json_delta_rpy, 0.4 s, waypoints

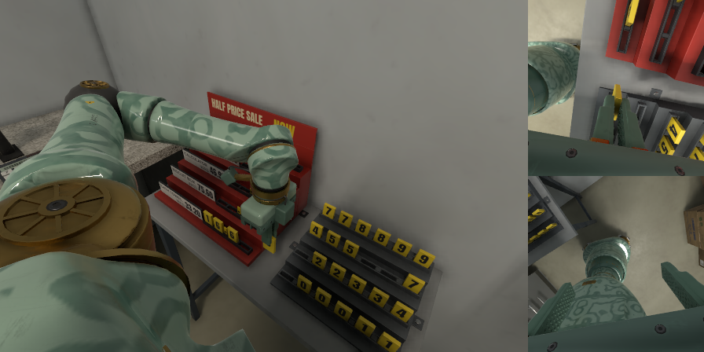R 313 -153 427, 0 0 -100, 0 -100 0, 110. L 321 351 120, 0 0 -100, 95 30 0, 7. Base. Head 56 38. Camera 120 71 552, 44 65 -62, 83 -56 0

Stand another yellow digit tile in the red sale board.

{"right": {"position": {"x": -0.4, "y": 0.3, "z": -0.2}, "rotation": {"roll": 0.0, "pitch": -0.1, "yaw": 0.0}}, "left": {"position": {"x": -24.2, "y": 67.0, "z": -27.1}, "rotation": {"roll": 0.8, "pitch": 0.6, "yaw": 0.5}, "grip": 0.00}, "base": {"forward": 0.0, "left": -0.1, "turn_left": 0.0}, "head": {"pan": -0.1, "tilt": 0.0}}
